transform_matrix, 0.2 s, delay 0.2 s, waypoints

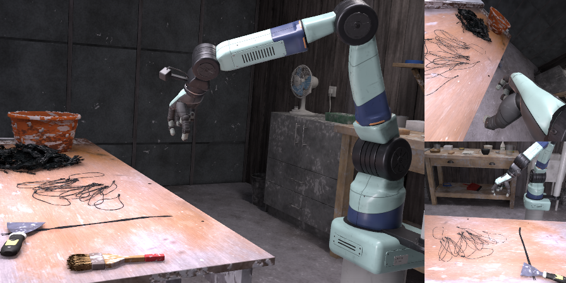R 333 469 195, 0 0 -100, 100 1 0, 45, tips 15 5 123, 15 86 121, 6 44 74, -10 40 67, -21 39 60. Camera -969 1055 387, 87 -47 -14, -46 -88 7
matrix: -0.006 1.000 0.001 0.333 1.000 0.006 0.000 0.469 0.000 0.001 -1.000 0.195; gripper: 0.045; thumb: 0.015 0.005 0.123; index: 0.015 0.086 0.121; middle: 0.006 0.044 0.074; ring: -0.010 0.040 0.067; little: -0.021 0.039 0.060

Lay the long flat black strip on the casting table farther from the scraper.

matrix: 0.000 1.000 0.000 0.288 1.000 0.000 0.001 0.551 0.001 0.000 -1.000 0.156; gripper: 0.019; thumb: 0.018 0.025 0.106; index: 0.018 0.068 0.107; ring: -0.010 0.040 0.066; little: -0.021 0.039 0.059
